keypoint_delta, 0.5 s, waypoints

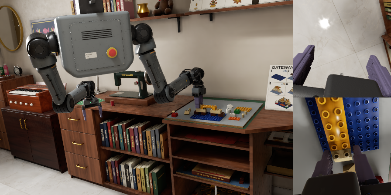R 285 531 1762, 0 100 0, -54 0 -84, 38. L -408 558 1809, 0 100 0, 93 0 36, 94. Base. Camera 1367, -2 25 97, 100 9 0

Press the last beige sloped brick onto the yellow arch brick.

R488474506515499496486500504 L500500500 B500500500
